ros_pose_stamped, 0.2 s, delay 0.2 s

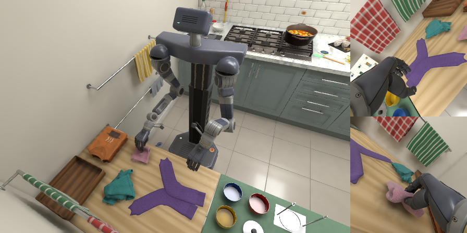R 472 -196 836, 48 1 -88, 88 1 48, 4, tips 11 34 124, 24 51 126, 4 55 127, -13 49 123, -28 49 110. L 487 201 1003, 1 0 -100, -95 32 -1, 47, tips 15 -16 124, 21 -78 125, 4 -78 125, -13 -78 122, -28 -80 109. Base. Camera 918 358 1899, -57 -34 -75, -45 89 -6
right_pose: {position: {x: 0.4717, y: -0.1958, z: 0.8356}, orientation: {x: 0.680, y: 0.690, z: 0.175, w: 0.174}}
right_gripper: {position: 0.0040}
right_thumb: {thumb_x: 0.0105, thumb_y: 0.0337, thumb_z: 0.1244}
right_index: {index_x: 0.0235, index_y: 0.0506, index_z: 0.1257}
right_middle: {middle_x: 0.0041, middle_y: 0.0548, middle_z: 0.1274}
right_ring: {ring_x: -0.0133, ring_y: 0.0495, ring_z: 0.1230}
right_little: {little_x: -0.0276, little_y: 0.0486, little_z: 0.1096}
left_pose: {position: {x: 0.4870, y: 0.2006, z: 1.0029}, orientation: {x: -0.581, y: 0.814, z: -0.002, w: 0.002}}
left_gripper: {position: 0.0468}
left_thumb: {thumb_x: 0.0151, thumb_y: -0.0160, thumb_z: 0.1242}
left_index: {index_x: 0.0210, index_y: -0.0778, index_z: 0.1254}
left_middle: {middle_x: 0.0041, middle_y: -0.0779, middle_z: 0.1252}
left_ring: {ring_x: -0.0128, ring_y: -0.0780, ring_z: 0.1217}
left_little: {little_x: -0.0275, little_y: -0.0800, little_z: 0.1093}
base: {forward: 0.0000, left: 0.0000, turn_left: 0.000}

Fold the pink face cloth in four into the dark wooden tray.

right_pose: {position: {x: 0.4947, y: -0.1973, z: 0.8677}, orientation: {x: 0.681, y: 0.691, z: 0.171, w: 0.169}}
right_gripper: {position: 0.0000}
right_thumb: {thumb_x: 0.0178, thumb_y: 0.0583, thumb_z: 0.1154}
right_index: {index_x: 0.0195, index_y: 0.0383, index_z: 0.1205}
right_middle: {middle_x: 0.0047, middle_y: 0.0441, middle_z: 0.1221}
right_ring: {ring_x: -0.0127, ring_y: 0.0471, ring_z: 0.1220}
right_little: {little_x: -0.0276, little_y: 0.0485, little_z: 0.1096}
left_pose: {position: {x: 0.4868, y: 0.2003, z: 1.0031}, orientation: {x: -0.581, y: 0.814, z: -0.002, w: 0.002}}
left_gripper: {position: 0.0472}
left_thumb: {thumb_x: 0.0150, thumb_y: -0.0161, thumb_z: 0.1242}
left_index: {index_x: 0.0210, index_y: -0.0783, index_z: 0.1253}
left_middle: {middle_x: 0.0042, middle_y: -0.0774, middle_z: 0.1252}
left_ring: {ring_x: -0.0127, ring_y: -0.0778, ring_z: 0.1216}
base: {forward: 0.0000, left: -0.0001, turn_left: 0.000}
